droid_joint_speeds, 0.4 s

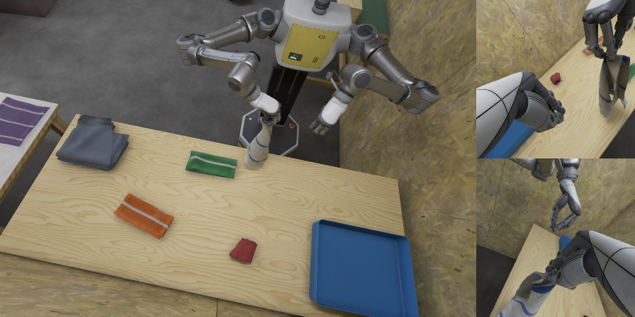R joints 65 66 -37 116 110 -66 -11, 579 -147 397, 0 18 -98, 24 95 17, 0, tips 17 44 135, 26 55 136, 6 56 135, -11 51 131. L joints 80 52 -54 127 69 -84 71, 580 39 398, -6 -8 -99, -93 38 2, 0, tips 18 -46 133, 26 -56 136, 6 -54 135, -11 -55 131. Torso joints 772. Base. Camera 1136 -251 1150, -43 0 -90, -15 99 8

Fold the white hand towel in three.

[0.00, 0.00, 0.00, 0.00, 0.00, 0.00, 0.00, 1.00, 0.000, 0.000, 0.000, 0.000, 0.000, 0.000, 0.000, 0.000, 0.000, 0.000, 0.000, 0.000, 0.00, 0.00, 0.00, 0.00, 0.00, 0.00, 0.00, 1.00, 0.000, 0.000, 0.000, 0.000, 0.000, 0.000, 0.000, 0.000, 0.000, 0.000, 0.000, 0.000, 0.000, 0.000, 0.000, 0.000]
